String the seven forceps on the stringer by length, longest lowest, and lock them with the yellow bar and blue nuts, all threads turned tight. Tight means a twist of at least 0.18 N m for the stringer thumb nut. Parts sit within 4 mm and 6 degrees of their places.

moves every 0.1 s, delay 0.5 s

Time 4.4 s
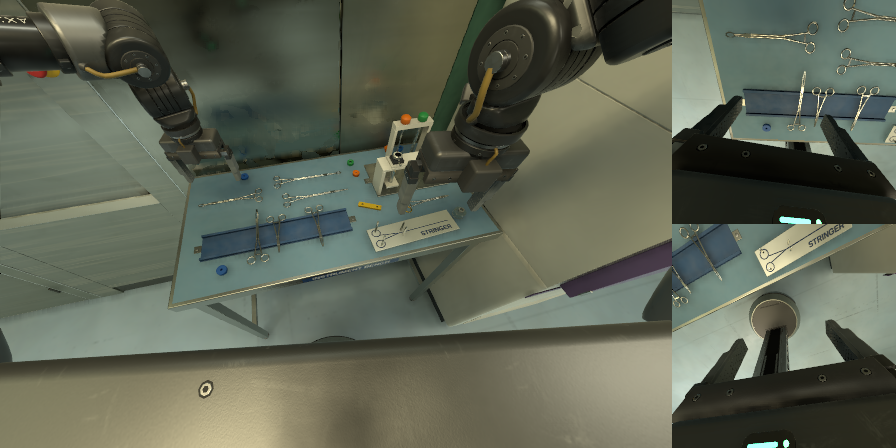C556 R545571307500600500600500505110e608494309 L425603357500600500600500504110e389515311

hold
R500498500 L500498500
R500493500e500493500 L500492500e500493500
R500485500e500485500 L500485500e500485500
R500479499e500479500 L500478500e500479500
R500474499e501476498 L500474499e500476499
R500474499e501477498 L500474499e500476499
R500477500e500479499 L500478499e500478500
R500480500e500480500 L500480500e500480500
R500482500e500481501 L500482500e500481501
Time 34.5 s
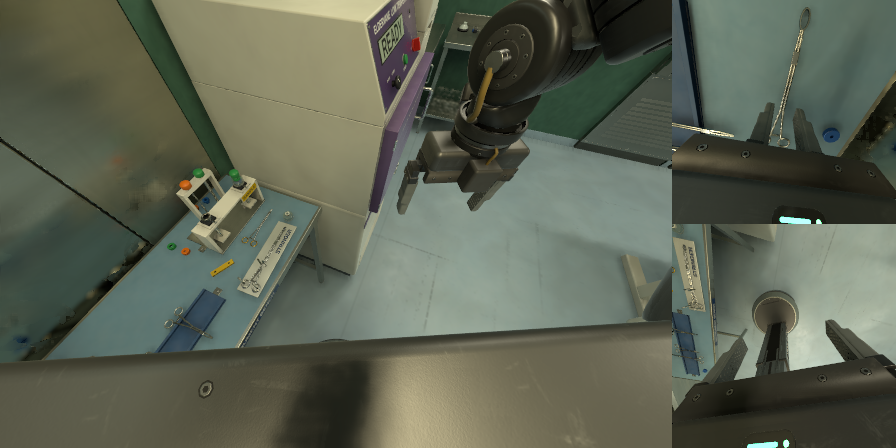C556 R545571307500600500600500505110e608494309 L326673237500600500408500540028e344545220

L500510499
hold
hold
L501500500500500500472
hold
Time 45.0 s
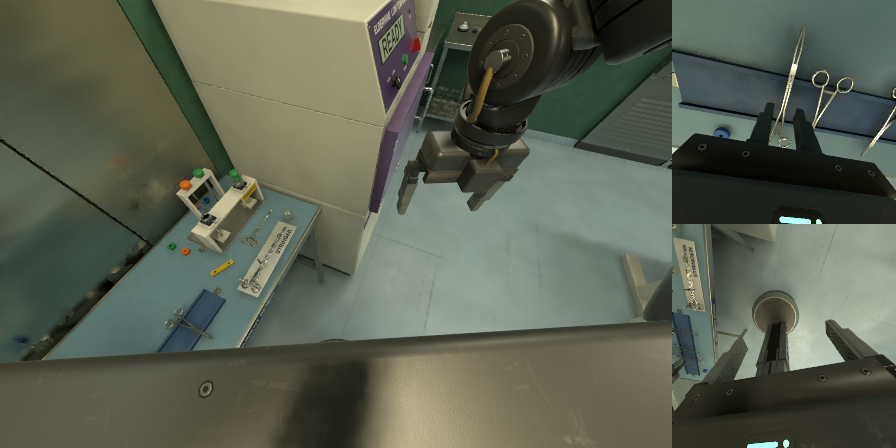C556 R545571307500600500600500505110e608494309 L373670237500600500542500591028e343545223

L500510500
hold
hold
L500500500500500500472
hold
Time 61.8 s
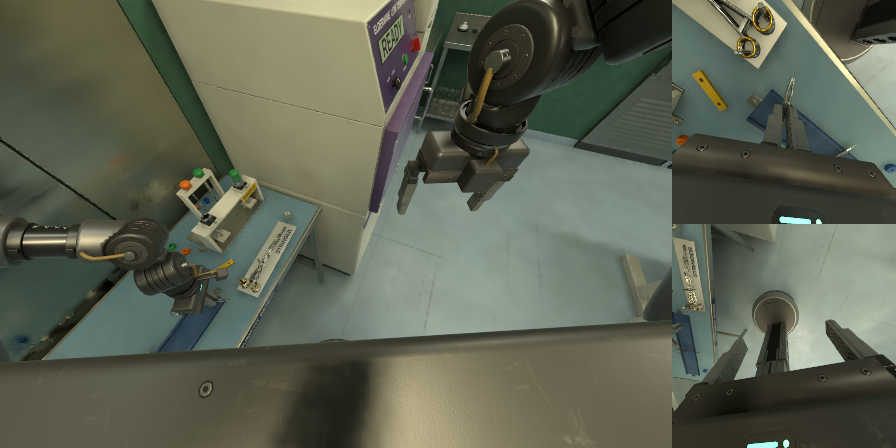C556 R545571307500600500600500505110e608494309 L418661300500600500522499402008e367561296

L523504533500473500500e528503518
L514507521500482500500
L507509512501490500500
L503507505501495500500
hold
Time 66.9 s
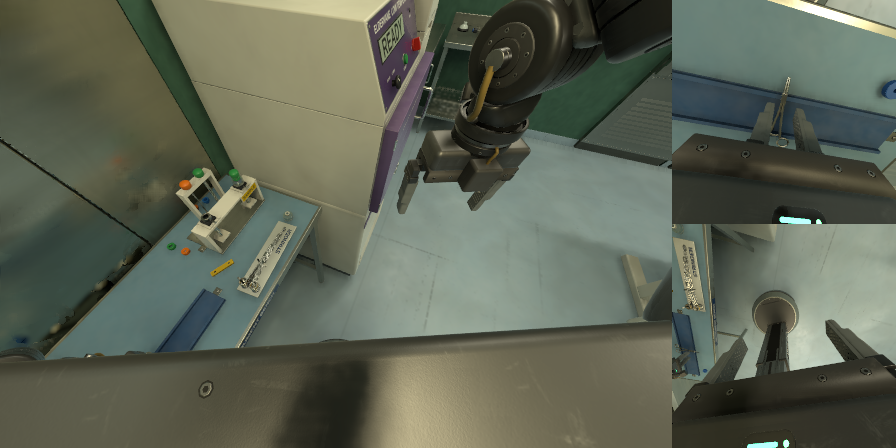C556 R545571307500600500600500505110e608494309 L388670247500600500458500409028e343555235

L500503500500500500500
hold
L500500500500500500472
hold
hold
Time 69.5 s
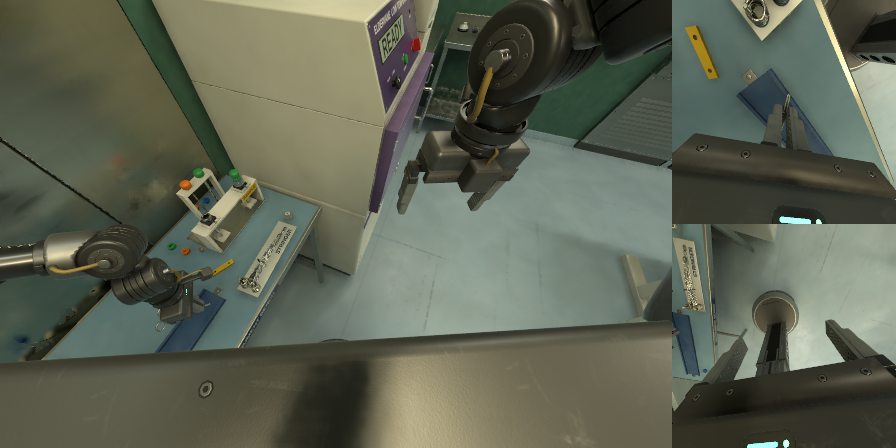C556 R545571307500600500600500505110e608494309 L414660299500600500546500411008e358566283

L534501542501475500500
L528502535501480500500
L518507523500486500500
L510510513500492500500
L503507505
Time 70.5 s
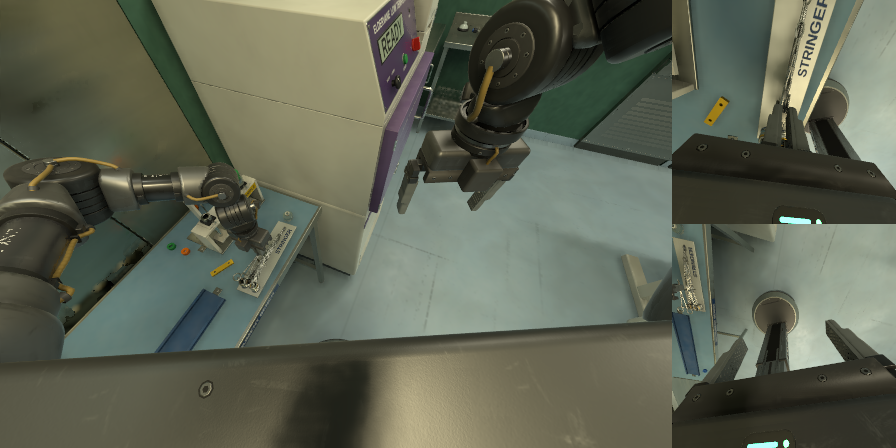C556 R545571307500600500600500505110e608494309 L442663334500600500593500464008e391568315

L501505501
L500509501
L500513500
L500515499
L500514499
L500509500
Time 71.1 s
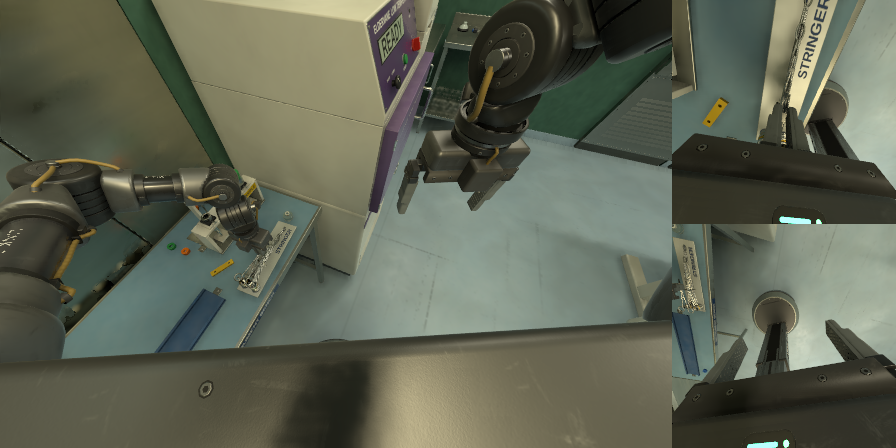C556 R545571307500600500600500505110e608494309 L442664334500600500593500464008e391569315

hold
hold
hold
L500499500500500500520
hold
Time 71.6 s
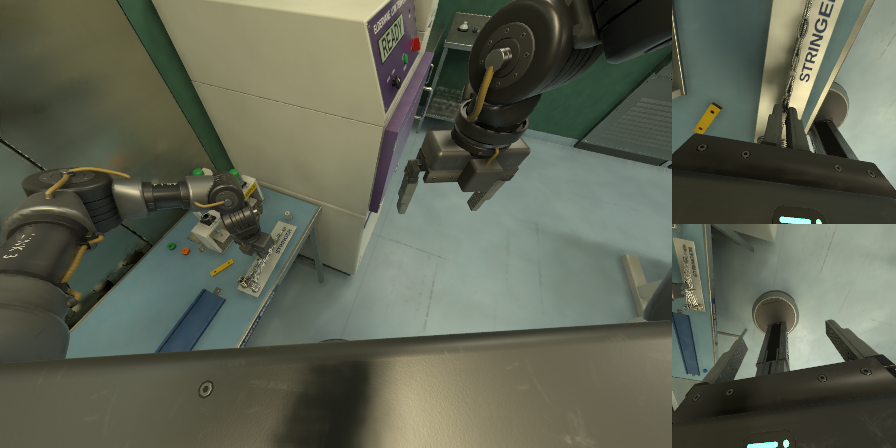C556 R545571307500600500600500505110e608494309 L442670334500600500593499464008e392573314

hold
L500500500
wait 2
L500493500
L500481500
L488474497501505501500
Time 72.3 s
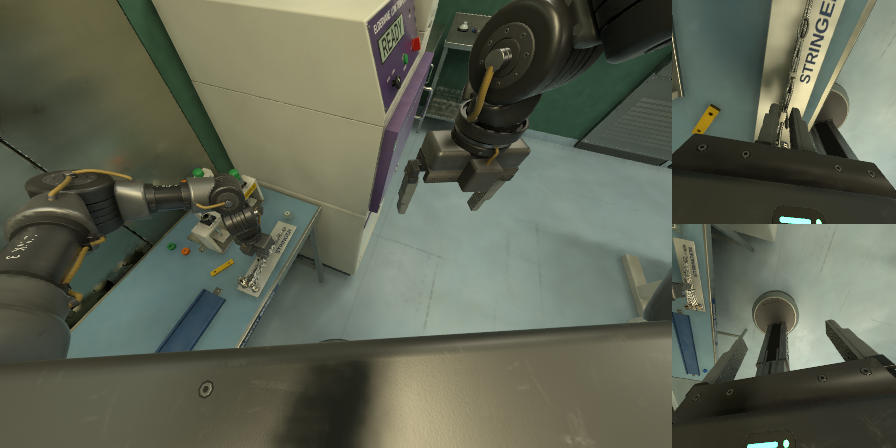C556 R545571307500600500600500505110e608494309 L442671334501600500593499464028e392573314

L467477493501513502500e472478488
L449488490501519502497e461482477
L441503488502522502500e459489470
L441515488502523502500
L446522490502521503500
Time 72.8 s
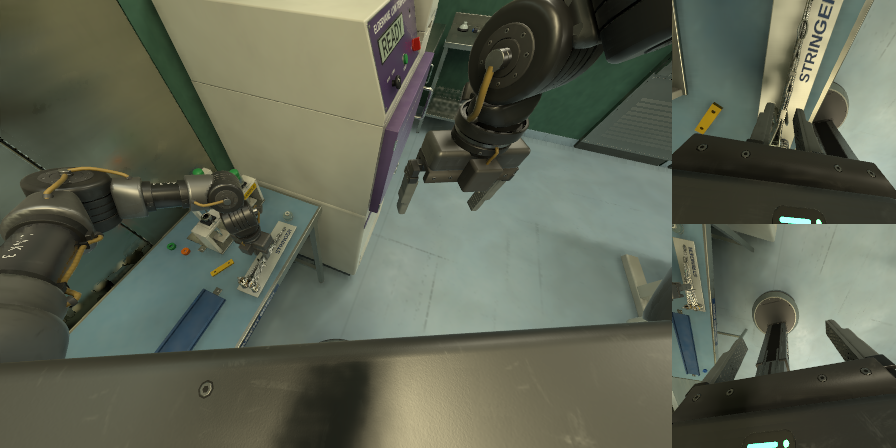C556 R545571307500600500600500505110e608494309 L440664334500600500592500462028e389569314

L459523493501517503500
L475520495501511502500
L488514498501506501500
L496507499
hold
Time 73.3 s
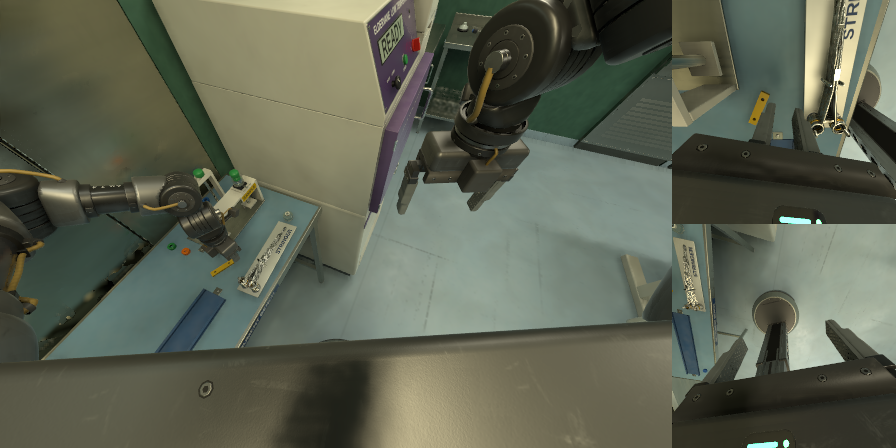C556 R545571307500600500600500505110e608494309 L415665329497600503574504433025e371565300

hold
hold
L499509501
L499519502
L499521501
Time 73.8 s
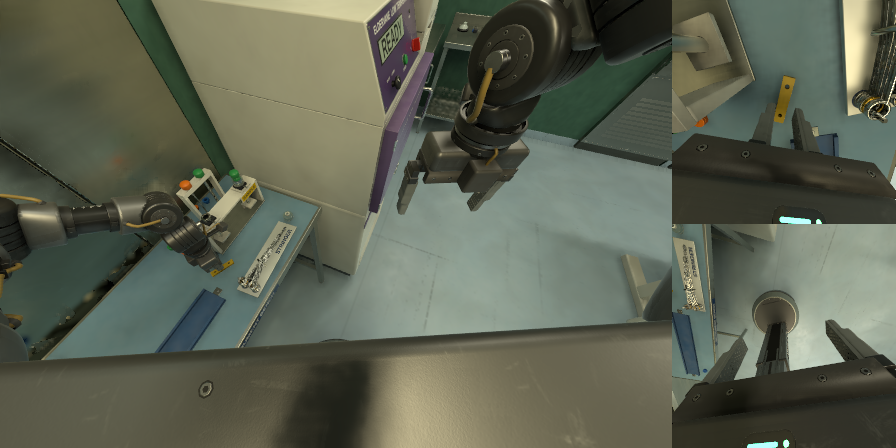C556 R545571307500600500600500505110e608494309 L405673327495600505563507423025e367568295

L500517501
L500510500
hold
hold
L500499500500500500475
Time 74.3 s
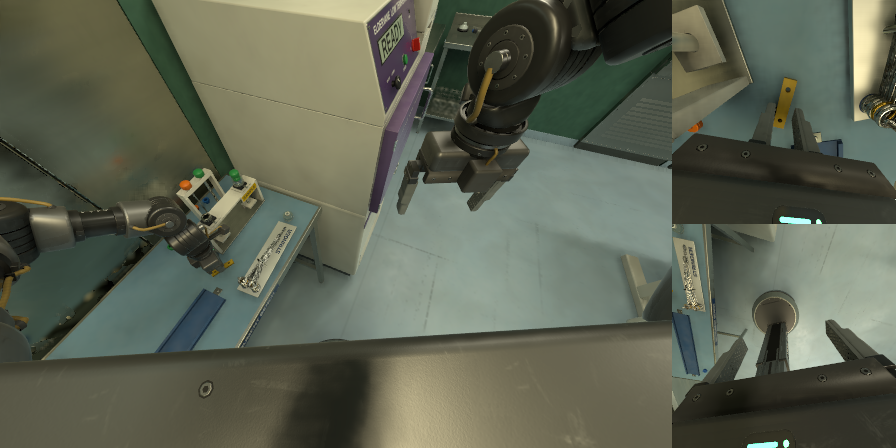C556 R545571307500600500600500505110e608494309 L404679328495600505563507423025e369572295

hold
hold
hold
hold
hold
L500489499
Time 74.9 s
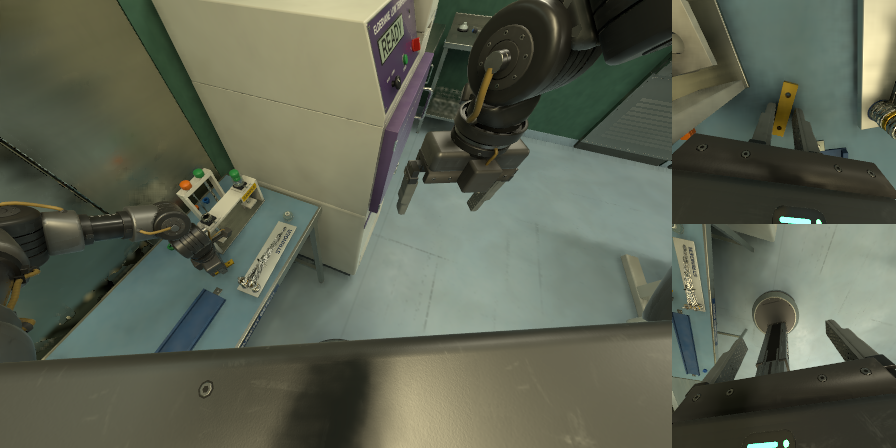C556 R545571307500600500600500505110e608494309 L404682328495600505563507423018e369573296

L502476498500501500500e494483500
L511464495500509500500
L521460490499519500500
L531464486498530500500
L539473484498538500500
L542483483499542500500e516491520
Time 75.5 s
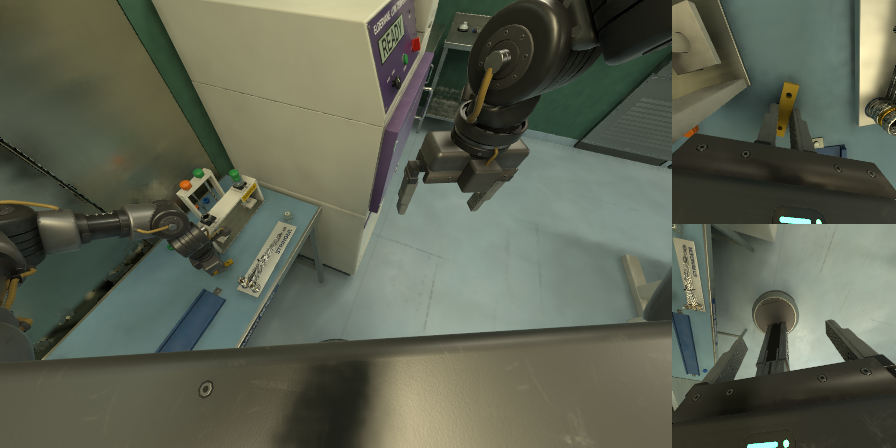C556 R545571307500600500600500505110e608494309 L405677328496600506563507423017e368570295

L541490483499541499500
L536496485499536499500
L529502488500529500500
L519508492500519500500
L511510495500511500500
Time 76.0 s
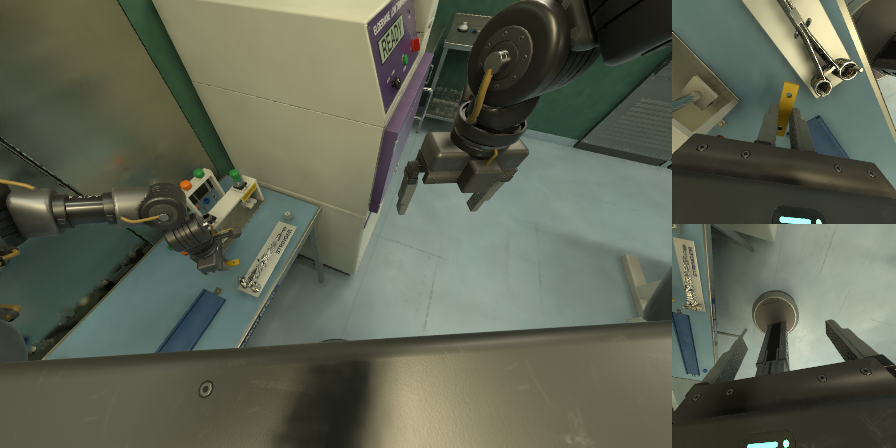C556 R545571307500600500600500505110e608494309 L423660320499600506504506400017e371562301

L505507498500505499500
L501503500
hold
hold
hold
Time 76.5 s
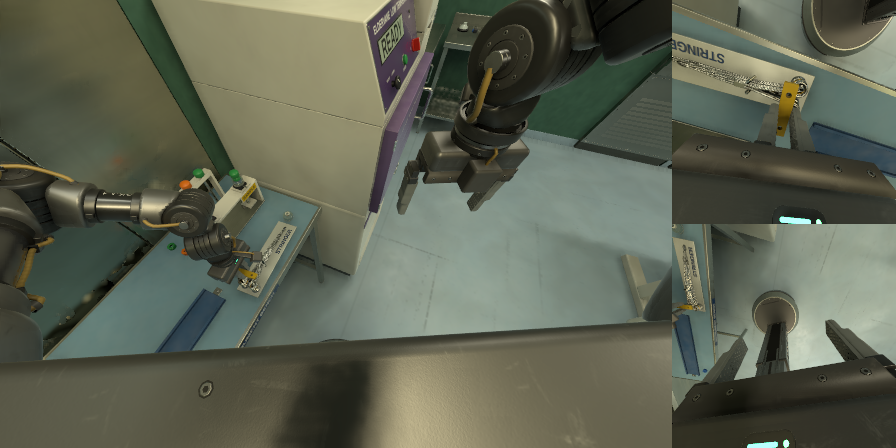C556 R545571307500600500600500505110e608494309 L434662315501600505465505406017e379565308

hold
L500500498
L499501496
L498501495
L498501495
L499501495
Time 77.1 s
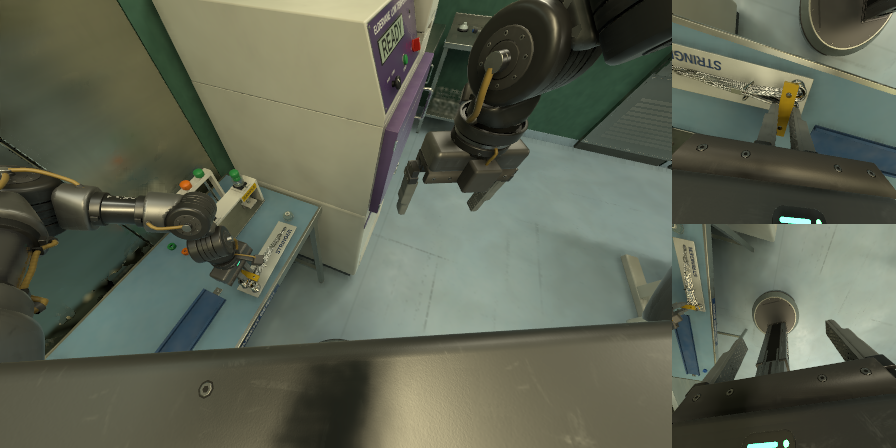C556 R545571307500600500600500505110e608494309 L435663315502600505464506407017e379565307

L499501496
L498501496500500501500
L498501496
L499503497
L500505499
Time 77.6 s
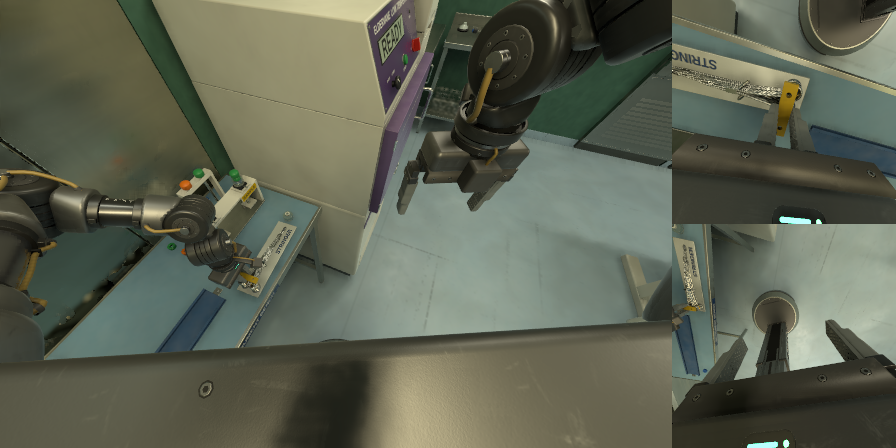C556 R545571307500600500600500505110e608494309 L434663313502600505465506407017e378566307

L500505500
L500505500
L500505499
L500506499
L500506500
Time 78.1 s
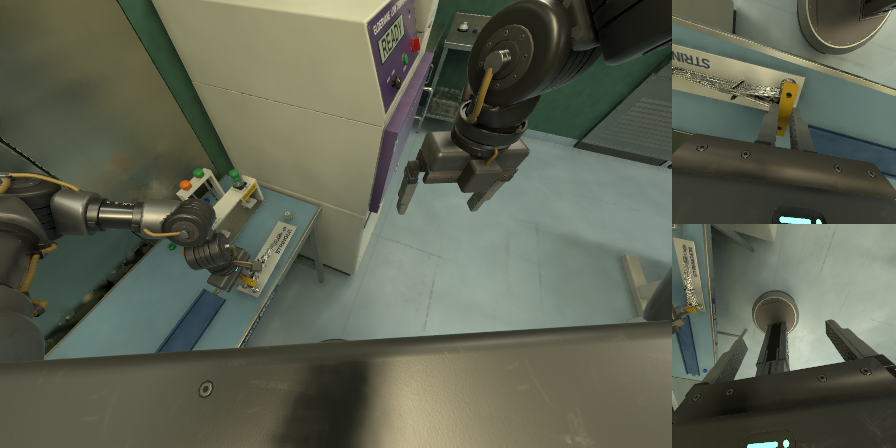C556 R545571307500600500600500505110e608494309 L433665311501600505464505407017e378567306

L500505500
L500500500
hold
hold
hold
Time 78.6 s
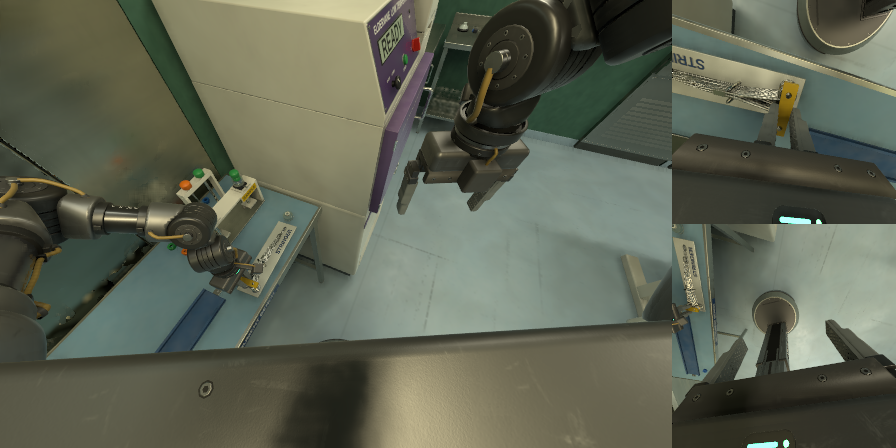C556 R545571307500600500600500505110e608494309 L433668311501600505465505407017e378569306

hold
hold
hold
hold
L500499500500500499500
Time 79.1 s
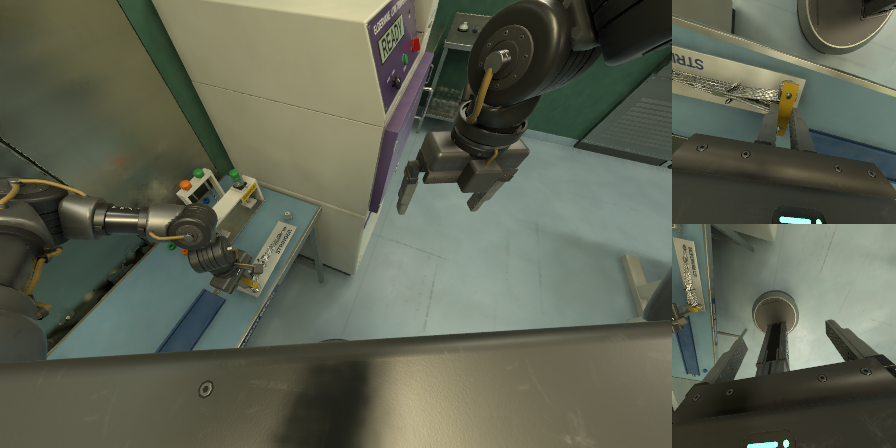C556 R545571307500600500600500505110e608494309 L433668311502600505464505407017e378569306

L500500500
L500503500
L501505500
L501506500
hold
L500500500
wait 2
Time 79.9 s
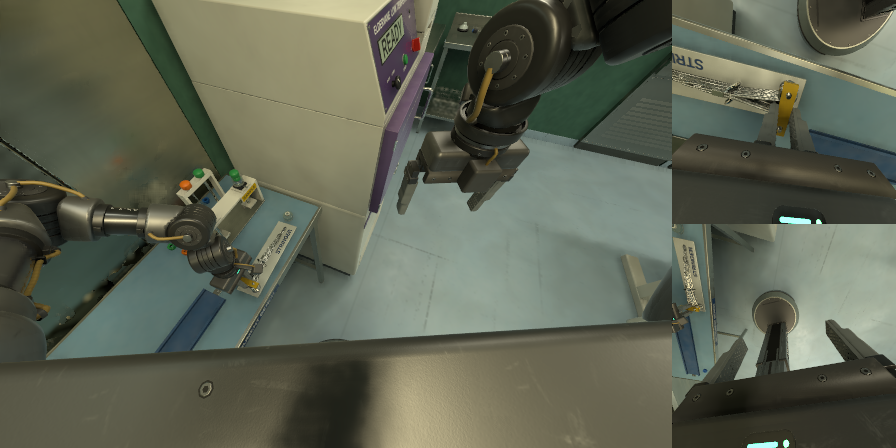C556 R545571307500600500600500505110e608494309 L433669311502600505464506407017e378570305

hold
hold
hold
L500500500500500500515
hold
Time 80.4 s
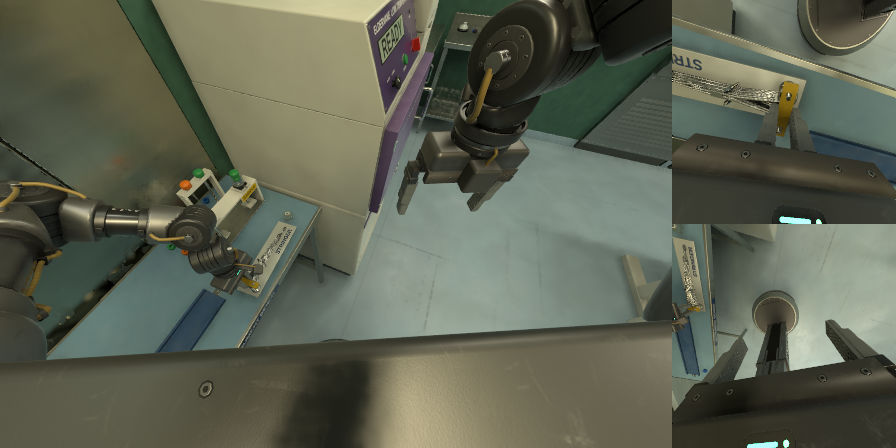C556 R545571307500600500600500505110e608494309 L433669311502600505465506407017e378570305

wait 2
L500496499
L499484496500499500500
L495475487500497500500
L485480467500492499500
L477491449500487499513
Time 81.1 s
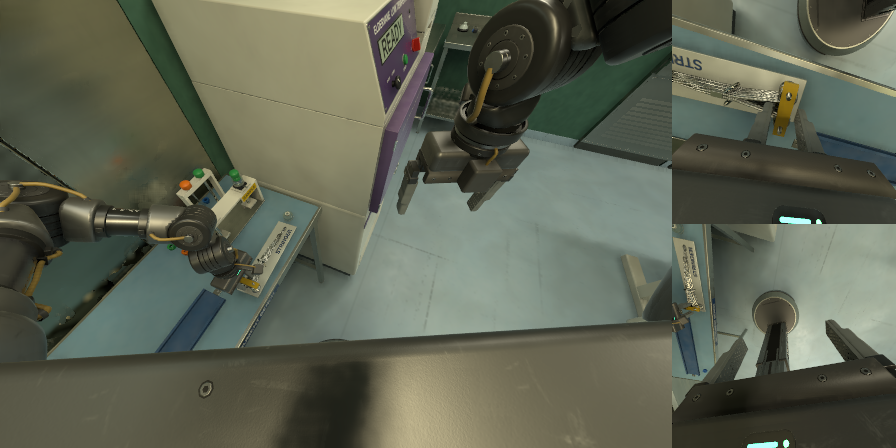C556 R545571307500600500600500505110e608494309 L433669311502600505464506407032e378570305

L472497439499484499500
L471500436499484499500e466505456
L472501437499484498500e464502445
L474502439499484498500
L473503438499484499500
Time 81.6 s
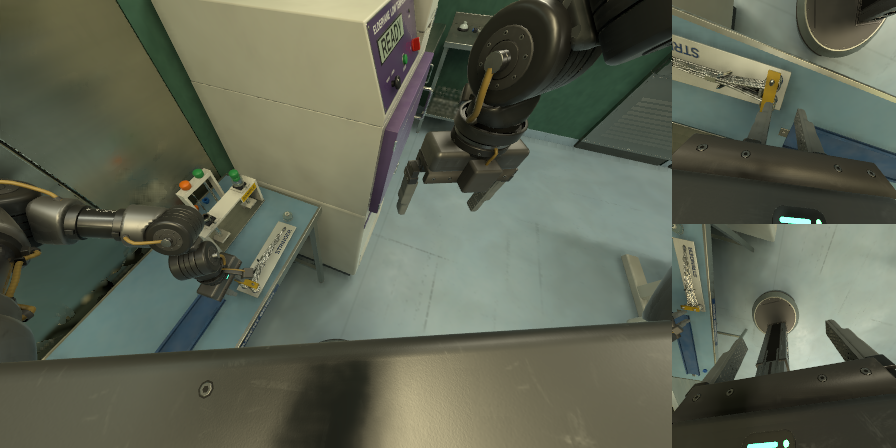C556 R545571307500600500600500505110e607494309 L427661298503600506475506403032e369567298

L474504438499485499500
L475504441499486498500
L476505446499486498500
L476506448500486499500
L475507447500486499500
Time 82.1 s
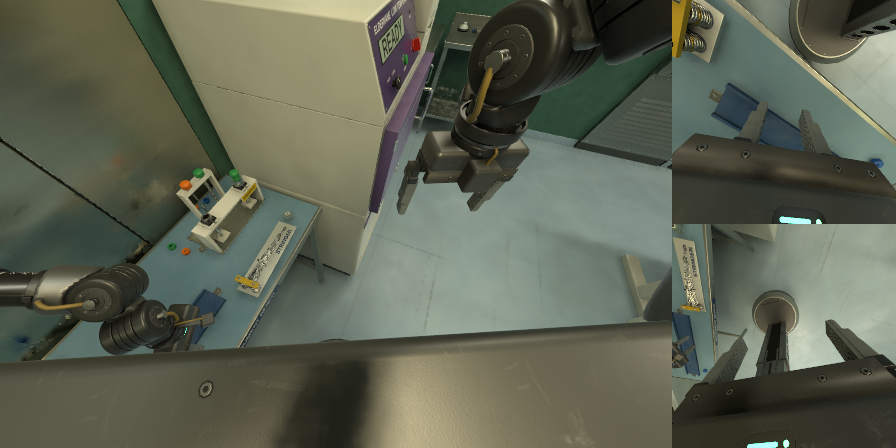C556 R545571307500600500600500505110e608494309 L413662265504600505505505400045e350568266

L474508447500486499500
L473509445500486498500
L473510444500486498500
L474511444500485499500
L480512455500488499500e502517498
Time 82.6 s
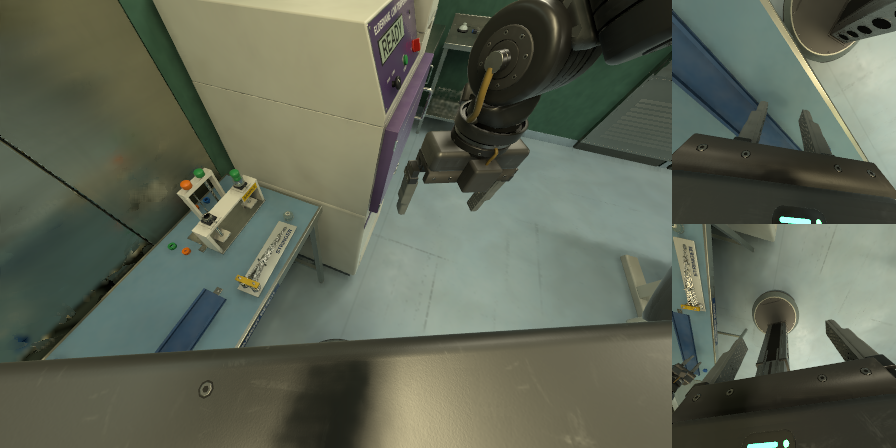C556 R545571307500600500600500505110e608494310 L399665236504600504531502405045e343554231

L487513471500492500500e502516495
L494511485
L499505494499498500500
hold
L500500500500500500500
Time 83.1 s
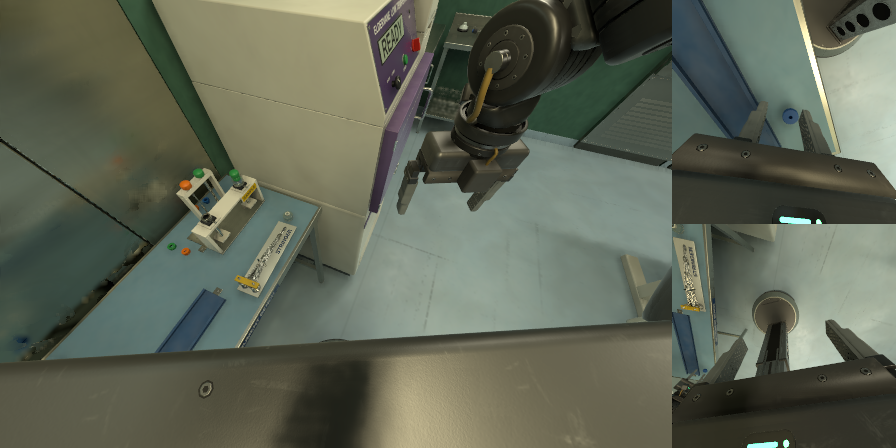C556 R545571307500600500600500505110e608494310 L386670208506600505554501416045e344556228

L500500500
hold
hold
L500506501
L500515502
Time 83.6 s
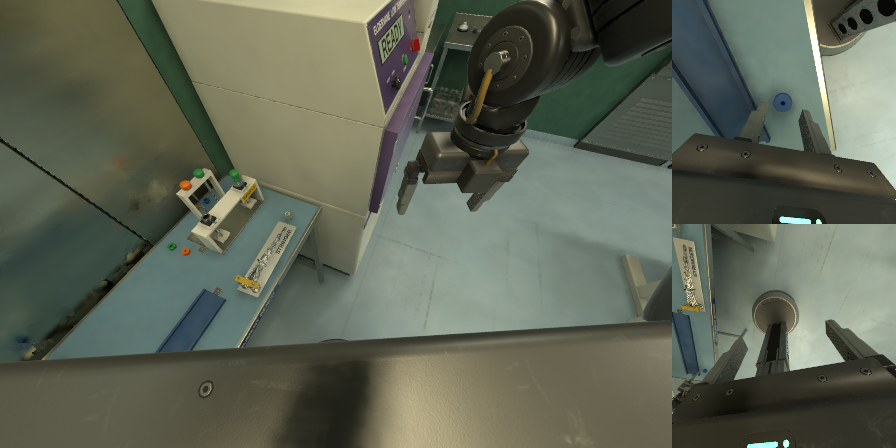C556 R545571307500600500600500505110e608494309 L384673203506600504557500418045e344559226

L501520502
L501519501
L501512501
hold
L500500500
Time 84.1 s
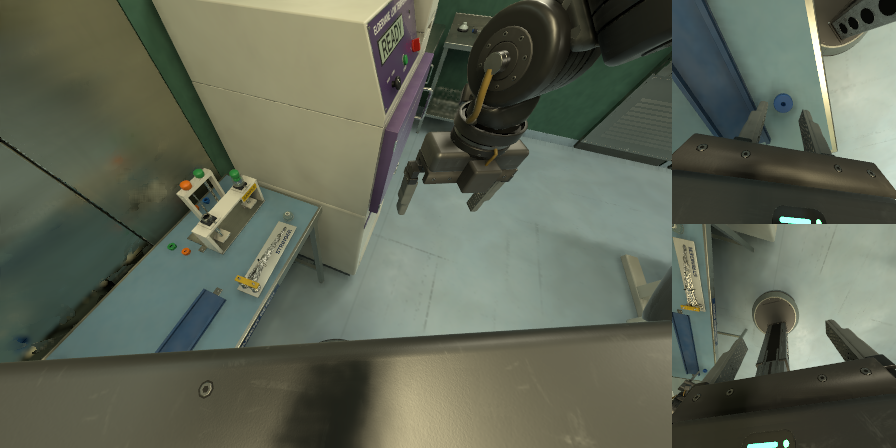C556 R545571307500600500600500505110e608494309 L384676204506600504557500418045e344562226

L500500499499500500460
L500500499499500500460
L500500500500500500460
L500500500500500500472
hold
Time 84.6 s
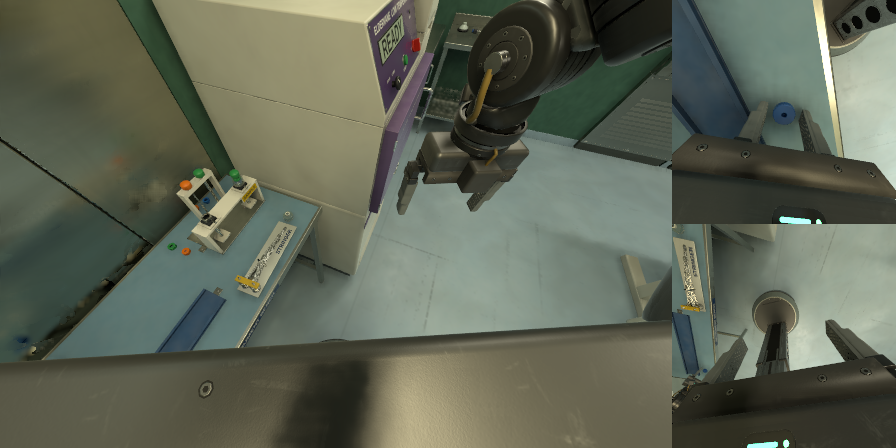C556 R545571307500600500600500505110e608494309 L384681204506600505557500418045e345566227

hold
L499486499
L499473502500499500500
L505467516500496500500
L513469534500491500500
L519476549500488500500
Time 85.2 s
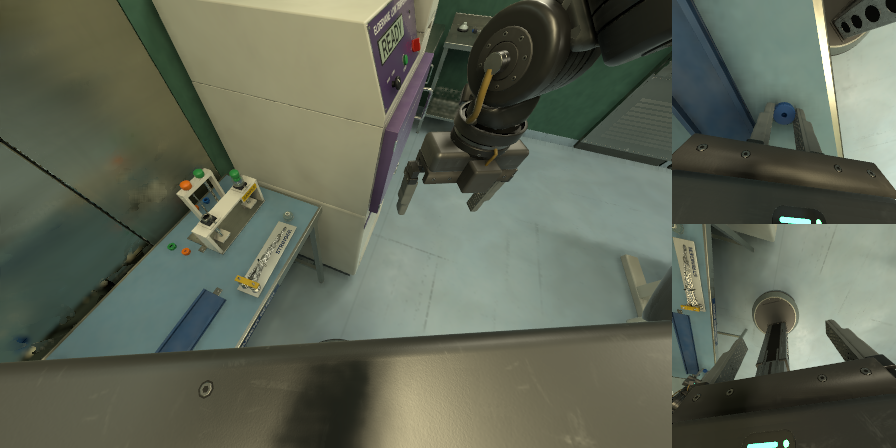C556 R545571307500600500600500505110e608494309 L384681204506600504557500418028e345566227

L522485557500486500500
L524489560500485500500
L524491559500486500500
L521492553500487500500
L518493546500488499500
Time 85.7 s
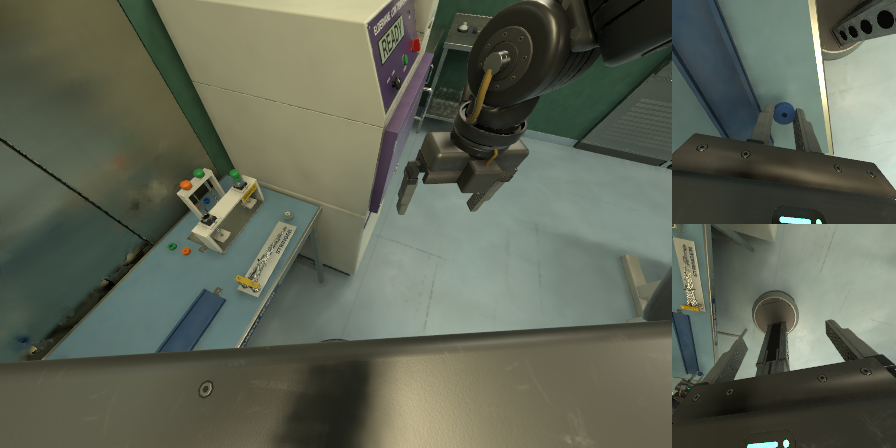C556 R545571307500600500600500505110e608494310 L387668214505600504564500423028e343551228

L515494540500490500500
L510497528499493501500
L507499518499495500500
L506500514499496500500
L506499513499496500500e503511524
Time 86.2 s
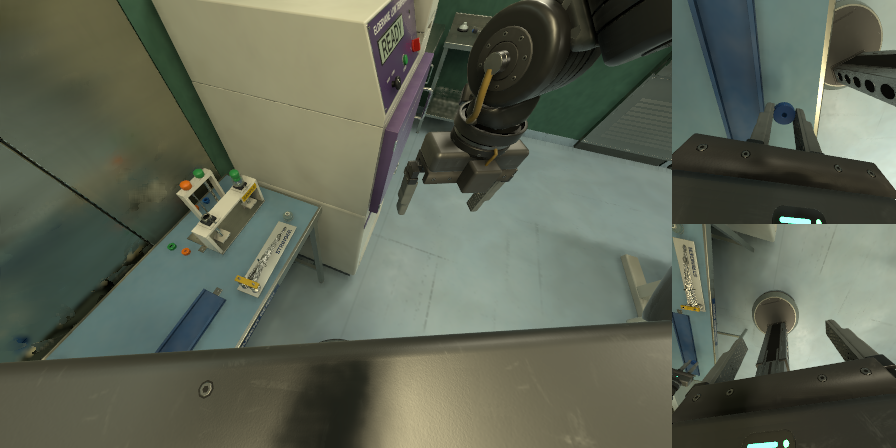C556 R545571307500600500600500505110e608494309 L400662243504600506582500442028e343554233

L506499514500496500500e504504531
L506499516500496500500e504499536
L506498517500496501500e506501536
L510497528500493501500e512506549
L517498545500489500500e521507567
